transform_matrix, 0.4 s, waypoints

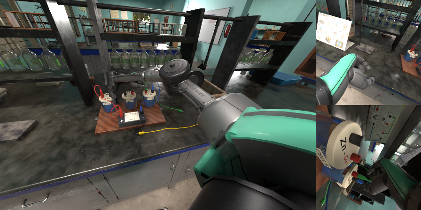R 624 -417 170, -41 -83 -39, 90 -43 -5, 17, tips 15 25 124, 15 69 126, 7 44 74, -10 40 66, -21 39 59. L 433 296 223, 17 -69 -71, -97 -24 0, 16, tips 15 -25 124, 15 -69 126, 6 -44 74, -10 -40 66, -22 -39 60. Base. Head -41 33. Camera 102 -59 479, 59 -55 -59, -65 -76 5
right matrix: 0.124 0.904 -0.410 0.624 0.371 -0.425 -0.826 -0.417 -0.920 -0.049 -0.388 0.170; gripper: 0.017; thumb: 0.015 0.025 0.124; index: 0.015 0.069 0.126; middle: 0.007 0.044 0.074; ring: -0.010 0.040 0.066; little: -0.021 0.039 0.059
left matrix: 0.172 -0.970 0.169 0.433 -0.686 -0.241 -0.687 0.296 0.707 0.002 -0.707 0.223; gripper: 0.016; thumb: 0.015 -0.025 0.124; index: 0.015 -0.069 0.126; middle: 0.006 -0.044 0.074; ring: -0.010 -0.040 0.066; little: -0.022 -0.039 0.060
base: 0.000 0.000 0.000
head: -0.715 0.577

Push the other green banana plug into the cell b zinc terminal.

right matrix: 0.156 0.905 -0.395 0.635 0.457 -0.421 -0.784 -0.371 -0.876 -0.058 -0.479 0.206; gripper: 0.016; index: 0.015 0.068 0.125; ring: -0.010 0.040 0.067; little: -0.021 0.040 0.059
left matrix: 0.071 -0.995 0.073 0.492 -0.772 -0.101 -0.628 0.288 0.632 -0.012 -0.775 0.238; thumb: 0.016 -0.025 0.124; index: 0.016 -0.068 0.126; ring: -0.010 -0.041 0.066; little: -0.022 -0.039 0.059
head: -0.714 0.577
